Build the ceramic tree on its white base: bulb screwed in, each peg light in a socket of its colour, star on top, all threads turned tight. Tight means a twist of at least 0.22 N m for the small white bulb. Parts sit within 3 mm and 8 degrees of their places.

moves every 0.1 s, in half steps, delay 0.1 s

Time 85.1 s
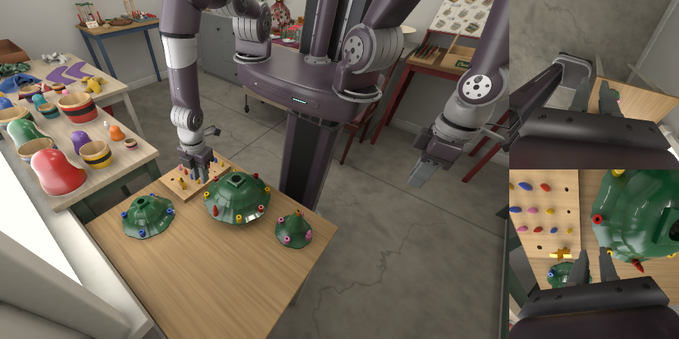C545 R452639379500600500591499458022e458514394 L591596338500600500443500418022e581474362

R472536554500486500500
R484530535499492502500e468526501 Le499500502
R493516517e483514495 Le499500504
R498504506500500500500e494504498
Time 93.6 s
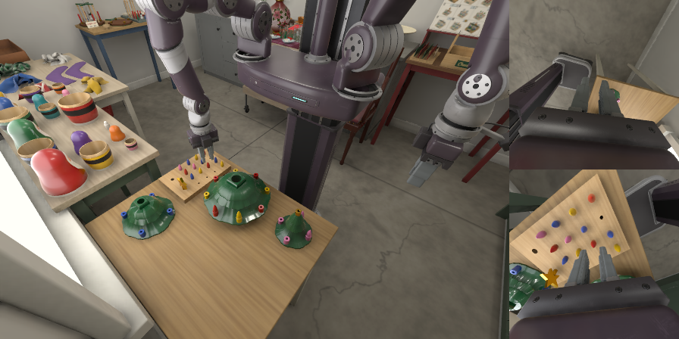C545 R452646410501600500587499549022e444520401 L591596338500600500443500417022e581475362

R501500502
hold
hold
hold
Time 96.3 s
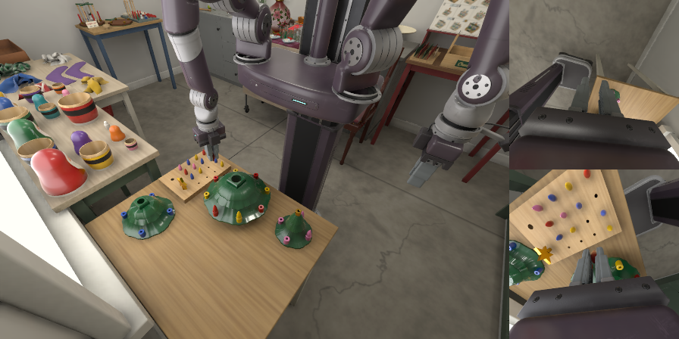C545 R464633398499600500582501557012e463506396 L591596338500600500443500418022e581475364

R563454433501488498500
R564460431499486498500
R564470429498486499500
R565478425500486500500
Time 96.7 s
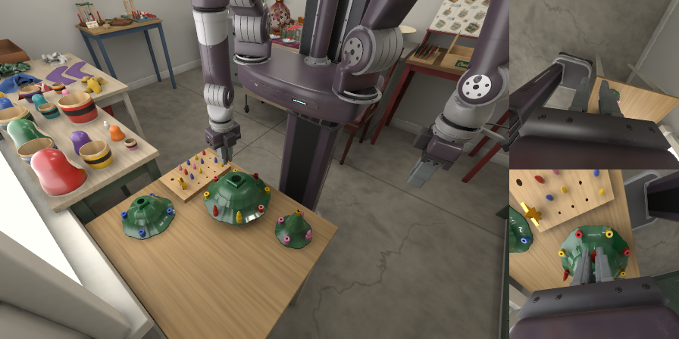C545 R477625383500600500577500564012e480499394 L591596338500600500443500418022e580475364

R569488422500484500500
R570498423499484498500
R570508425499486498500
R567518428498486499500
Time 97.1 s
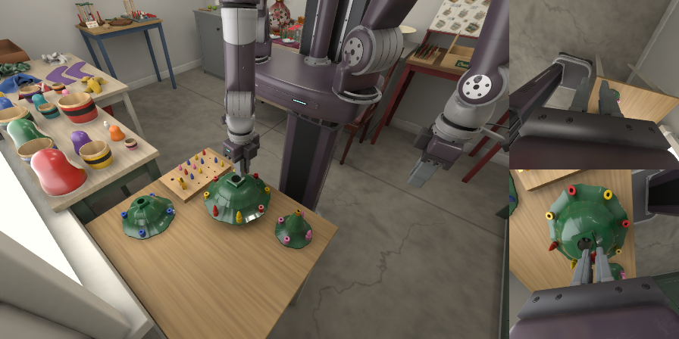C545 R492624366500600501569500572012e492501390 L591596338500600500443500418022e580475364

R561536434498488499500
R551552446499490498500
R533552466499492498500
R515542486
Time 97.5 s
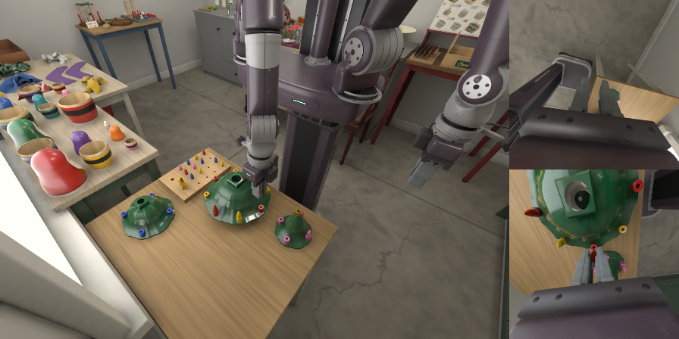C545 R502634355500600501563499577012e500513384 L591596338500600500443500418022e580475364

R505524497
hold
R499500502
hold
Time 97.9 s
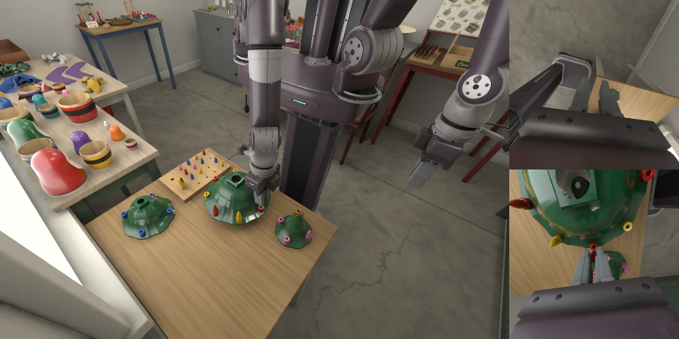C545 R503637354500600500563500578012e500516383 L591596338500600500443500418022e580475364

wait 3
R499498502
hold
hold
R499502502
R499506504
R499508504
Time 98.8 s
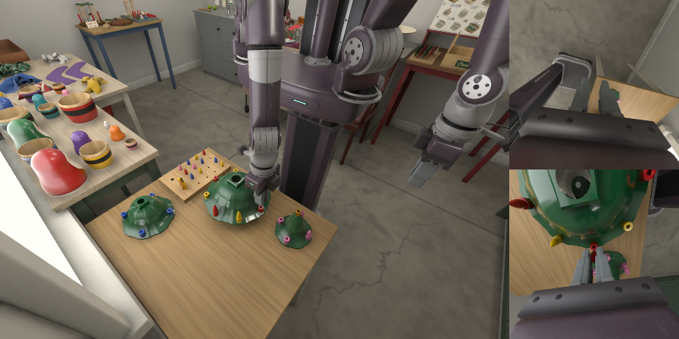C545 R503637354500600500563500578012e500516383 L591596338500600500443500418022e580475364

R499508504
R499510502
R499510502
R499510502
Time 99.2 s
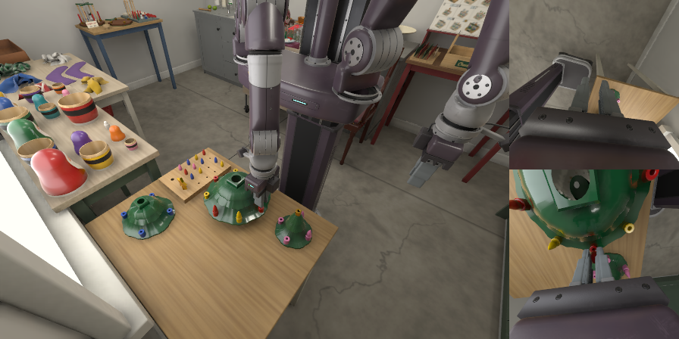C545 R503640354500600500563500578012e500519382 L591596338500600500443500418022e580475364

R499510502
R499510502
R499510502
R499510502500500500510
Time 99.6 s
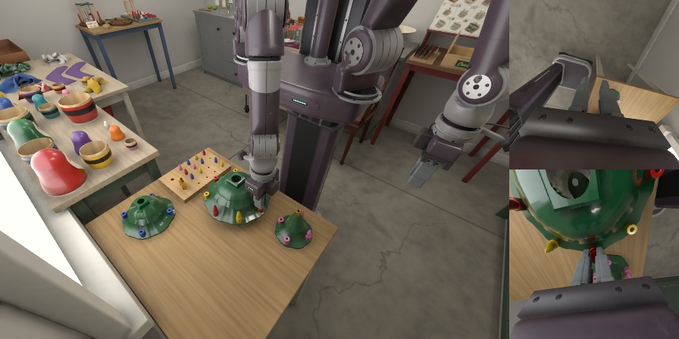C545 R502643354500600500563500578012e500521382 L591596338500600500443500418022e580475364

hold
hold
hold
R499480504
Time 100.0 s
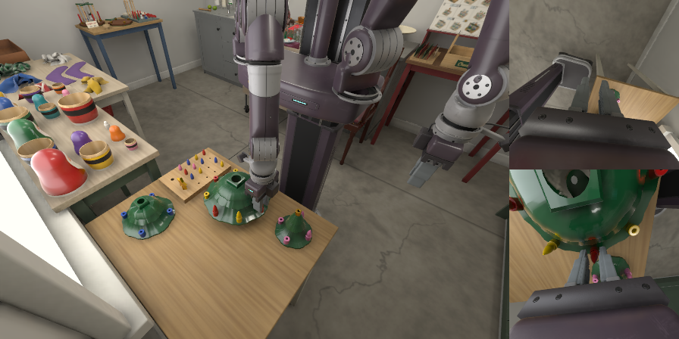C545 R502644354500600501563499578022e500522382 L591596338500600500443500418022e580475364

R498460506
R491442518500496500500
R479434538500492500500
R464444558500488500500
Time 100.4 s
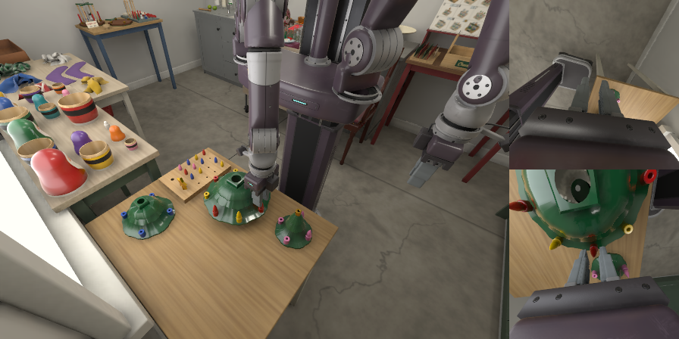C545 R502636355500600500562500578022e499515384 L591596338500600500443500418022e580475364

R453460576500486500500
R446476586500484500500
R443486588502482501500
R445498588501482502500
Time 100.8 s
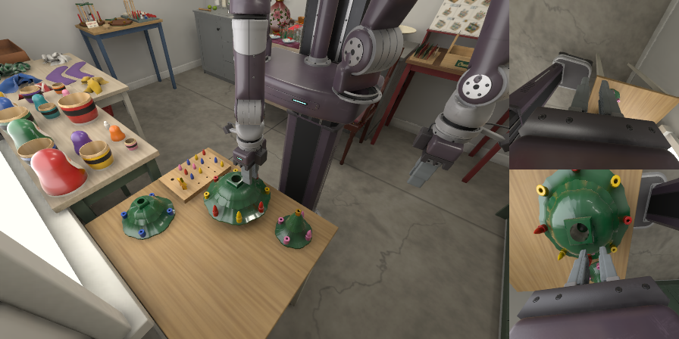C545 R491627372501600499553500585022e490501391 L591596338500600500443500418022e580475364

R445510588502482501500
R446522586502482501500e442514500
R446532584500482500500e435530496 Le504498495
R447542581499484502500
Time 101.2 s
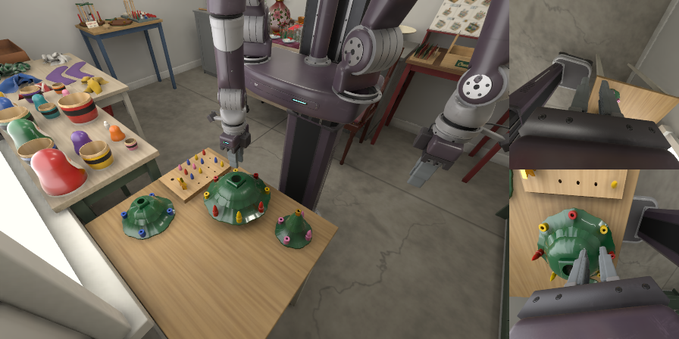C545 R481629388500600500542500591022e481502392 L591596338500600500443500417022e581475364

R452548580501484502500
R453550576501486502500
R457550571500486500500
R468544553500490500500
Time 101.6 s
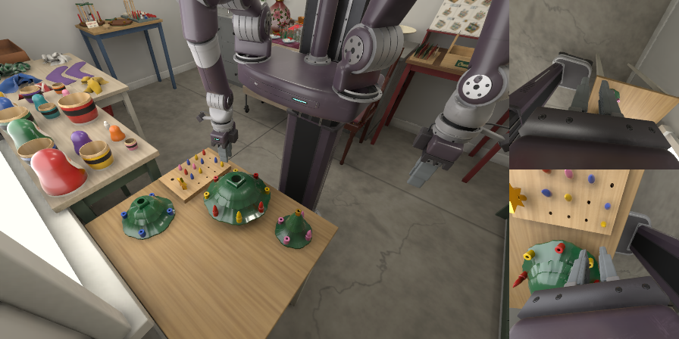C545 R469640406500600500530500595022e461516394 L591596338500600500443500418022e581475363

R480536534499494502500
R491520516
hold
hold
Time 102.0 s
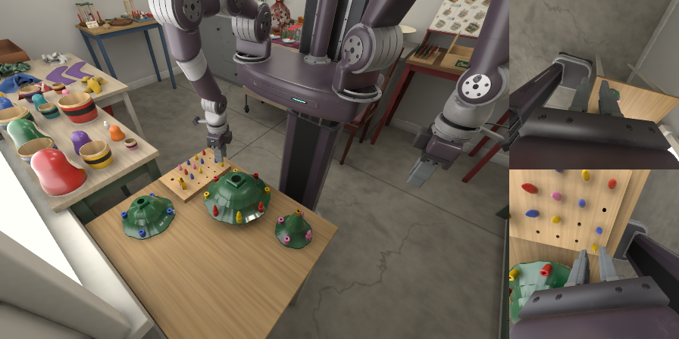C545 R466646412500600500526500596022e455522395 L591596338500600500443500418022e581475363

hold
hold
hold
hold
R499516504
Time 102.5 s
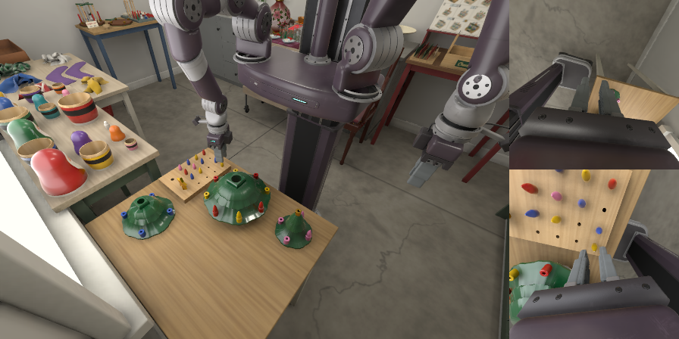C545 R466646412500600500526500596022e455522395 L591596338500600500443500418022e581475363

R499534504
R499540504
R499536502
R499522502500500500500
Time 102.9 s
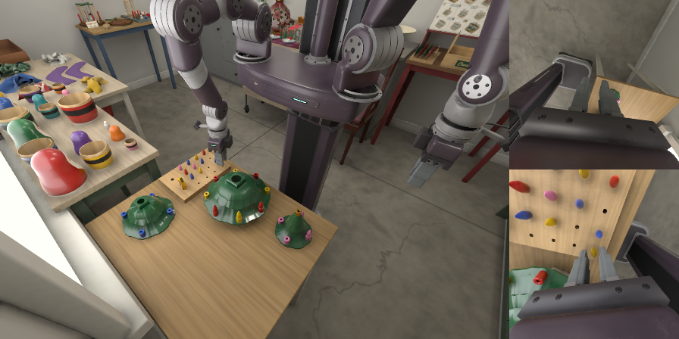C545 R466653412500600500526500596022e454530394 L591596338500600500443500418022e581475363

R501508502
hold
hold
R499498502500500500487
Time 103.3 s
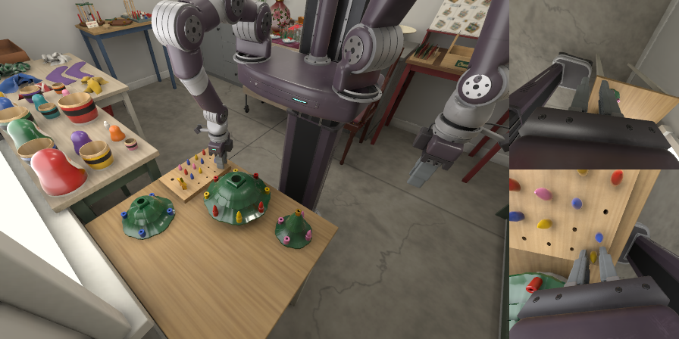C545 R466656412500600500526500596022e454532394 L591596338500600500443500418022e581475363

hold
hold
hold
hold
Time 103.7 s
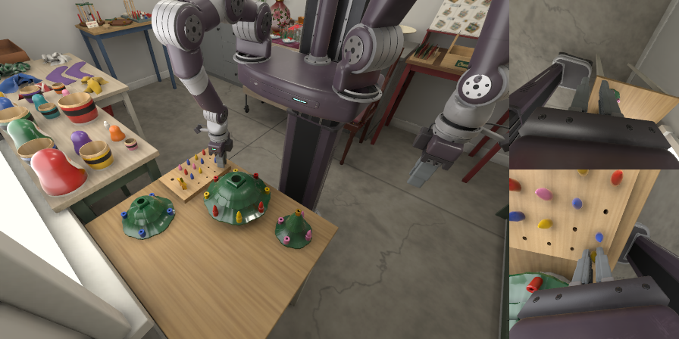C545 R466655412500600500526500596012e454532394 L591596338500600500443500418022e581475363

hold
R499478502
R502454499500498500500
R518430487500496500500
R536420469500492500500
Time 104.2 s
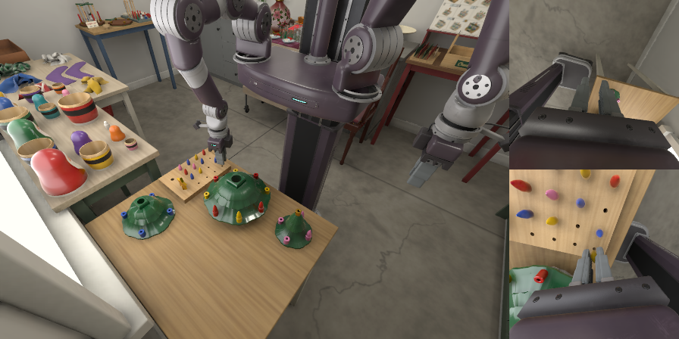C545 R467647411500600500525500597012e458522394 L591596338500600500443500418022e581475363

R558436450500486500500
R575458434501480498500
R582474426501480498500
R583482424501480498500
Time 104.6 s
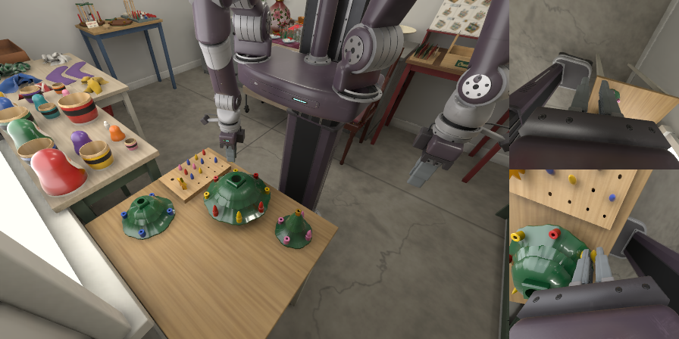C545 R481636397499600501513500599012e480510389 L591596338500600500443500418022e581475363

R582484426499478498500
R582486426499478498500
R582490426499480498500
R577496429501480498500
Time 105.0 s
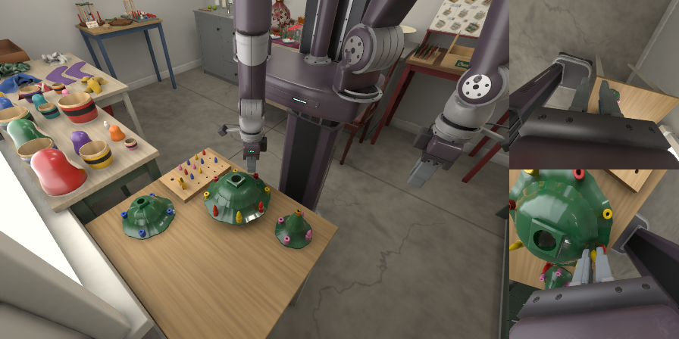C545 R499634381500600500498500600012e499507388 L591596338500600500443500418022e581475363

R557510446500484500500
R539520467498490499500
R519514485
hold
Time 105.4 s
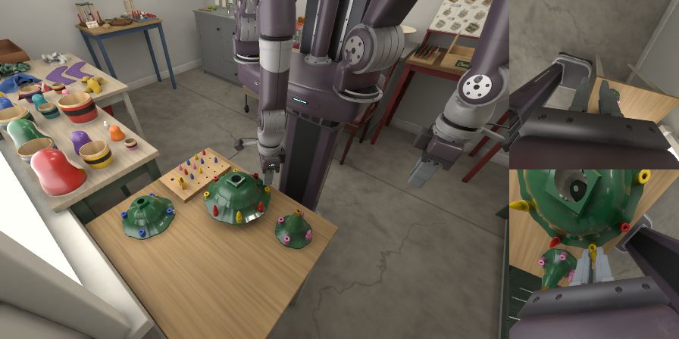C545 R508637373500600500490500599012e506511387 L591596338500600500443500418022e581475363

hold
hold
R499500502
hold
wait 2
